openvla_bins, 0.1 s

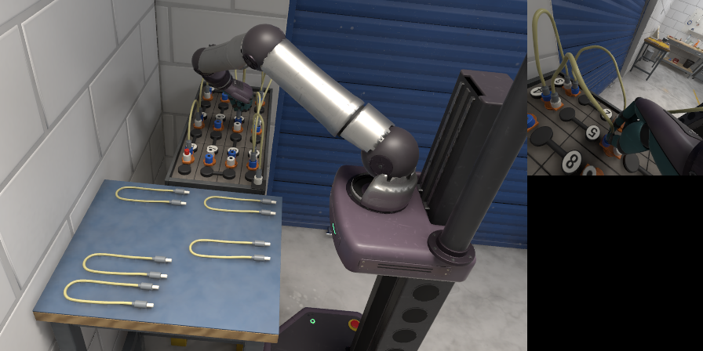R -81 -224 1447, -12 56 82, 99 -1 15, 0, tips 16 38 125, 16 55 126, 6 44 72, -10 40 64, -21 39 58. Base. Camera 792, 9 -79 -61

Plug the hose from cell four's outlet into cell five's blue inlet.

127 131 130 128 128 128 0 128 128 128 128 128 128 128 128 127 128 128 127 128 129 127 128 128 128
